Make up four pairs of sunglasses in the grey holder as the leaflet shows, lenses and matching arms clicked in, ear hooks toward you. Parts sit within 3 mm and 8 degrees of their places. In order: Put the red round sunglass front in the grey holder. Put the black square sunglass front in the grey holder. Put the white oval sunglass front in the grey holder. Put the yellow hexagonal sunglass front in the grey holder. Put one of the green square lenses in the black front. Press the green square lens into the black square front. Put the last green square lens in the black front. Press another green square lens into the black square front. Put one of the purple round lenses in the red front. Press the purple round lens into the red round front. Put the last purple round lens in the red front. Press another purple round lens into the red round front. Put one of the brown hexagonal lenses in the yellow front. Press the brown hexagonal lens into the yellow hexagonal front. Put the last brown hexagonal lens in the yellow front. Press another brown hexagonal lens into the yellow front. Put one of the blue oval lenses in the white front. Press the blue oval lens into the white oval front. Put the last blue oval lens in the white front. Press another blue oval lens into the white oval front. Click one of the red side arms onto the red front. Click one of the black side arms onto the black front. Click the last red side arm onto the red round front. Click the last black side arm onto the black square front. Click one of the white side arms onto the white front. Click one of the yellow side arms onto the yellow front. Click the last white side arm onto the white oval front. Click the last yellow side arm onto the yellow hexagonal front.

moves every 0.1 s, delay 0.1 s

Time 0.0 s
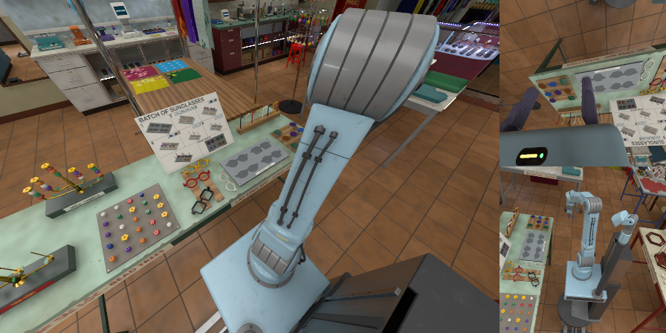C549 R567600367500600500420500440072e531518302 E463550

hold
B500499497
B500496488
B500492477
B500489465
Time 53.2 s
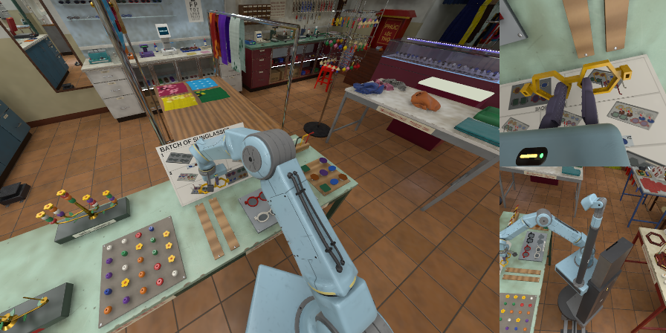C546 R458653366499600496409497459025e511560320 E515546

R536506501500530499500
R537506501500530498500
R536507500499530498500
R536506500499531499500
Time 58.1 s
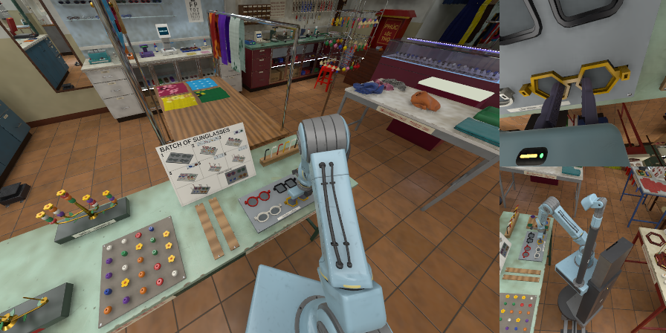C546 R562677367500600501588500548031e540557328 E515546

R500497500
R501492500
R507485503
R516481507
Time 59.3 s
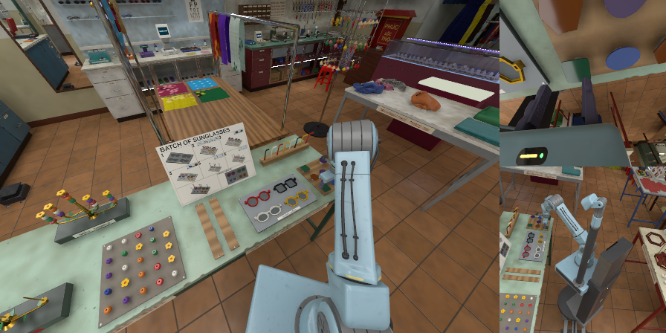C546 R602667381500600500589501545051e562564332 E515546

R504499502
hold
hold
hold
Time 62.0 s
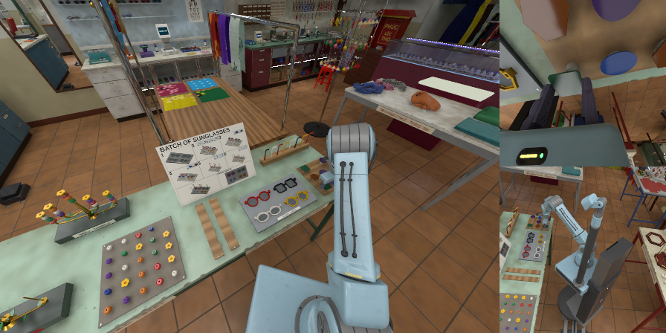C546 R601669382500600500589500545044e562566333 E515546

R462498503500472500500
R457504503500469500500e489492496
R456504503499468500500e489494496
R457503502499468500500
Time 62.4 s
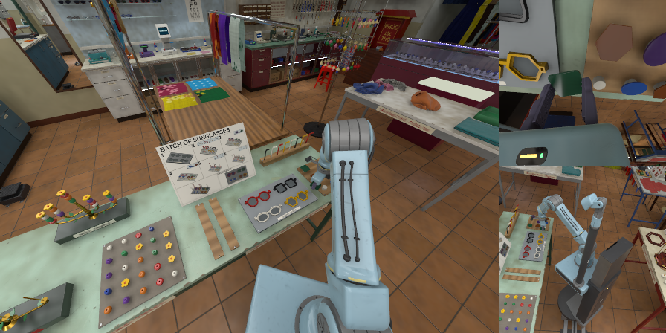C546 R583668383500600500558500581044e556561331 E515546

R455504503500468500500
R456504503500469500500
R456504503500469500500
R456504503500468500500
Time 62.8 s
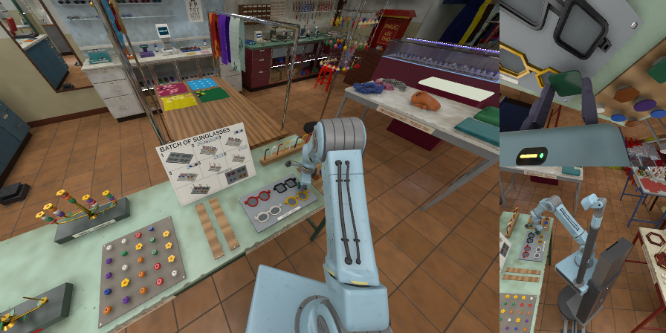C546 R563670385500600499514501599044e549560330 E515546

R456504503500468500500
R456504503500468500500
R458503502500469500500
R467503502500476500500
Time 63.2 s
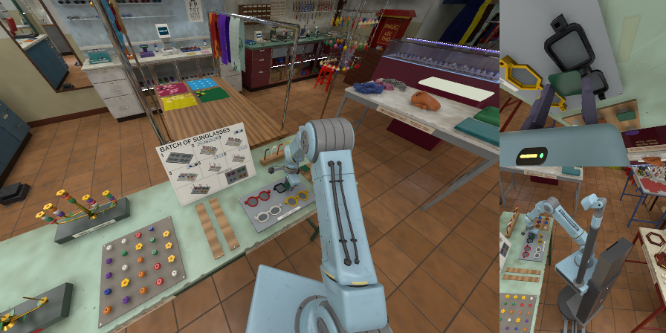C546 R544671386500600499466501594044e543561330 E515546

R477502501500484500500
R488501501500492500500
hold
R500500500
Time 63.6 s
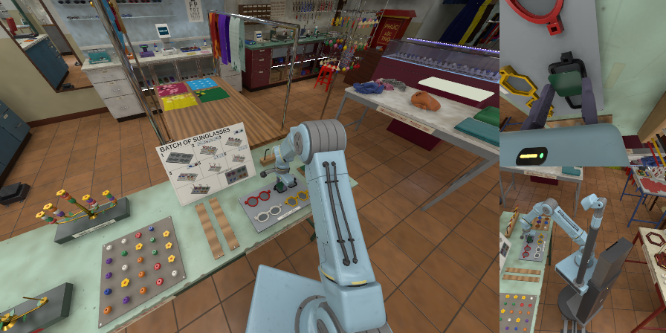C546 R538672387501600500452501588044e540561331 E515546

hold
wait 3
R500502500500499499500
R500505500500499498500
R499507500500499498500
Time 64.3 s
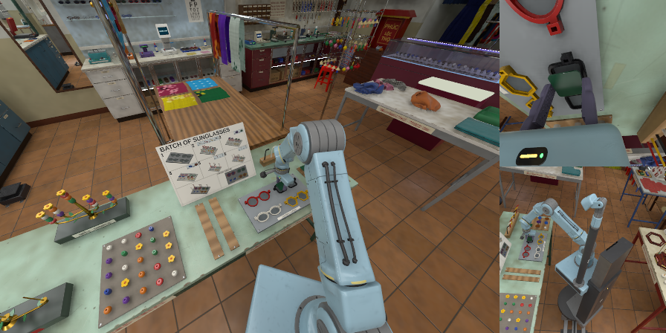C546 R538673386501600499451501587044e540562331 E515546

R499508500
R500507500501500499500
R501505500
hold
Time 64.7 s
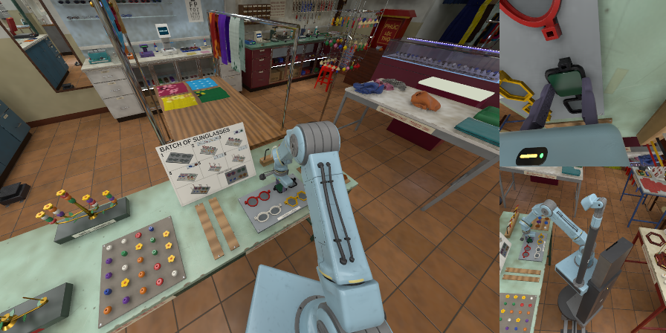C546 R538676386503600500451501587044e538564332 E515546

hold
R500500500500500500510
R500500500500500500504
hold
hold
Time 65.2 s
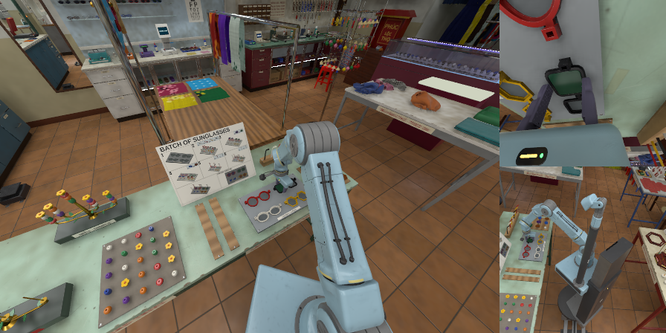C546 R538676386503600500451501587048e538564332 E515546

hold
R501498499
R502495497
R505495492500500501500
R507497487499500502492
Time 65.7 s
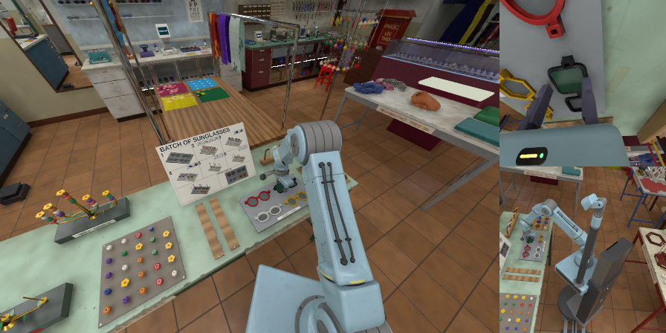C546 R539674385503600500451501587048e539562331 E515546

R507501488499500503500
R505504490
R504507495
R501506498
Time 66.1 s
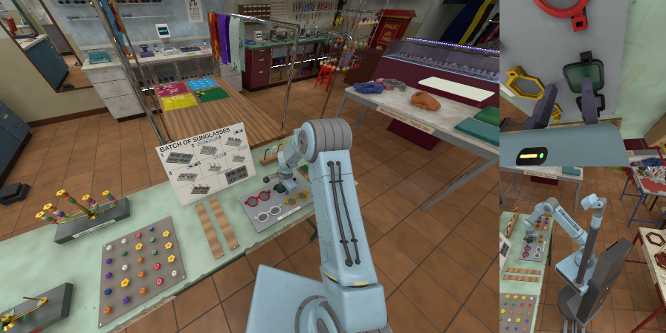C546 R541676381500600500451500587040e543560330 E515546

R500504500
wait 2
R500506500
R500509500
R500512500
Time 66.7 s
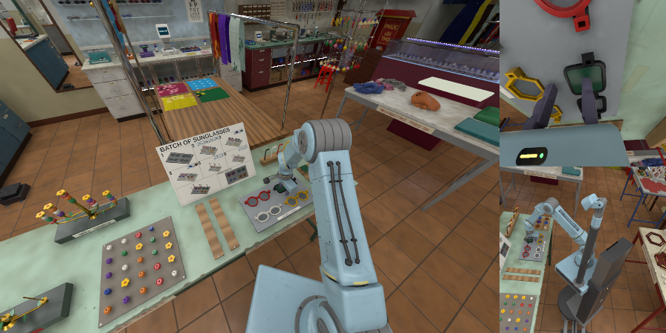C546 R542676381500600500451500587040e543561331 E515546

R500515500
R500515500
hold
hold
R500507500
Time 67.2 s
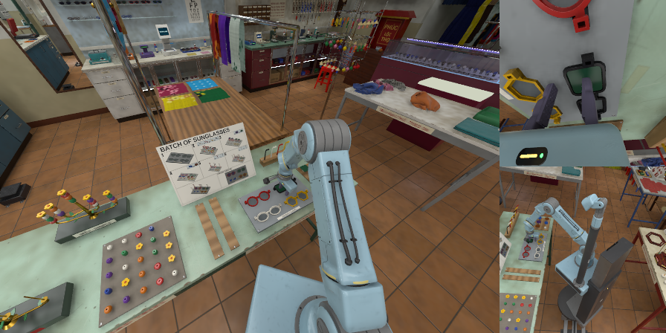C545 R541677381500600500451499587040e543561331 E515546

R501499501
R505489505
R512480512
R524482525
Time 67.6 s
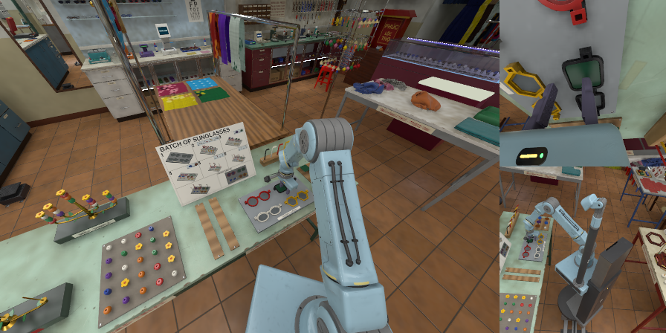C546 R544672383500600500451500587040e544559329 E515546

R534490538500500500511
R539495544
R541495544
R540495543
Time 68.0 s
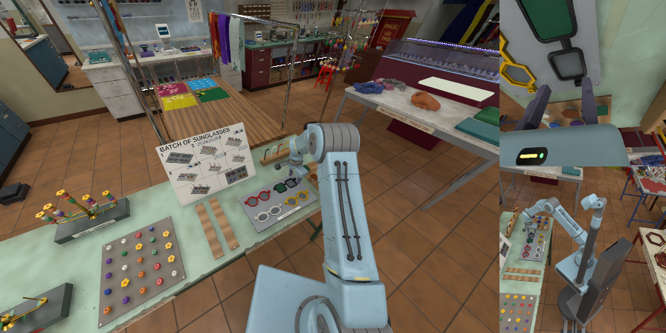C546 R560668400500600499451501587051e554568336 E515546

R539495542
R535496538501501500500
R531496533
R519498521
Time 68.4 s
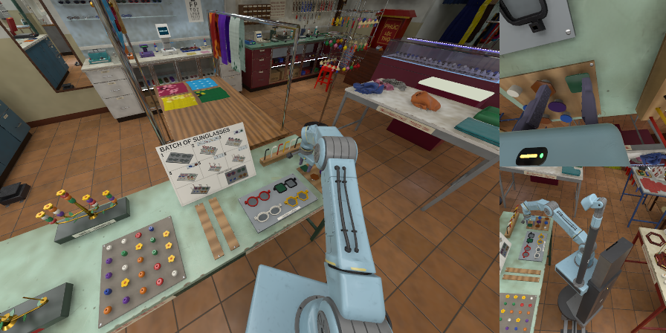C546 R576666417500600499452500588051e563585342 E515546

R508499509
hold
hold
hold
hold
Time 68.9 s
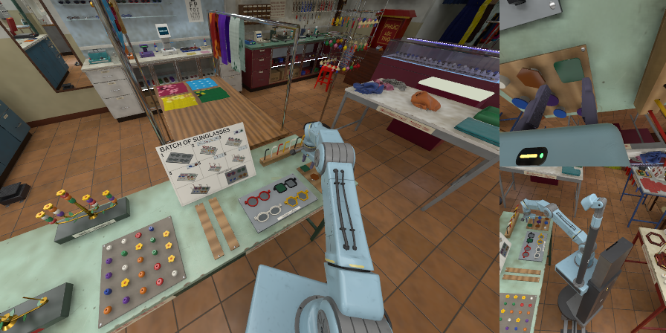C546 R578666419500600500452500588051e564588343 E515546

hold
R500506501
R499512501
R499516501
R499515500
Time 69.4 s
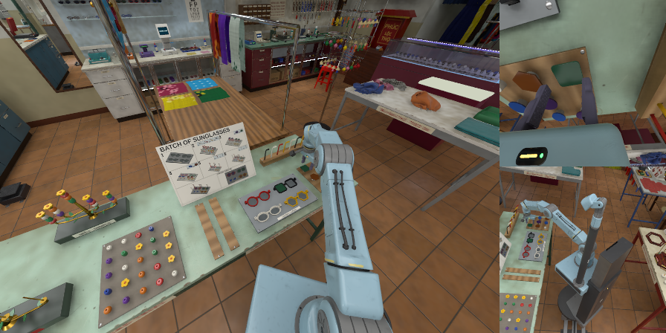C546 R577670419500600500452500587051e564590344 E515546

R500512500
R500509500
hold
hold
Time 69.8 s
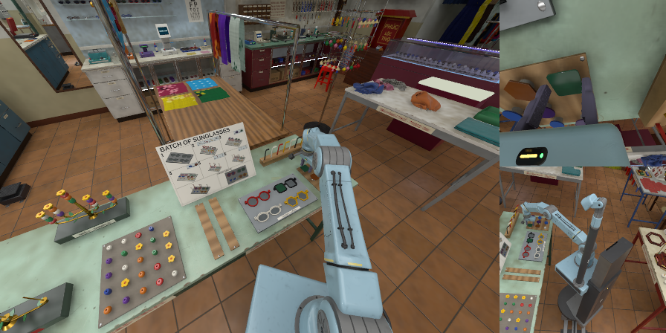C546 R577674419500600500452500588051e564593345 E515546

R500500500
hold
R500500500499501500491
hold
R500500500500500500500
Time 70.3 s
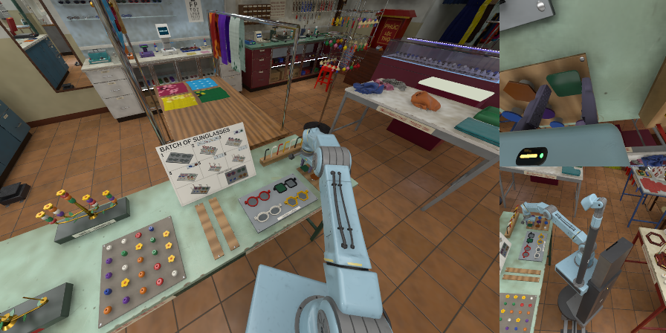C546 R577674419500600499452501588045e564593345 E515546

R500500500500500500495
hold
hold
hold
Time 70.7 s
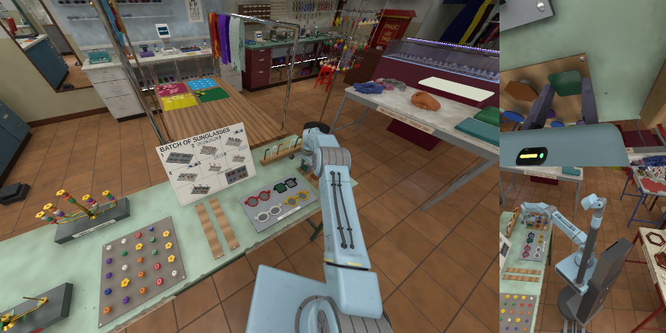C546 R577674419500600499452501588044e564593345 E515546

hold
R500495500
R499490499
R494485494
R488485487500499500500
R478491478
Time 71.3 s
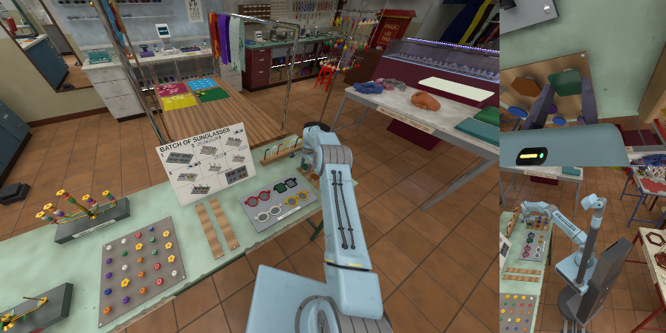C546 R576669418500600499452501588044e562586343 E515546

R469501469
R463507462e482464485
R460508459e481468485
R466507465
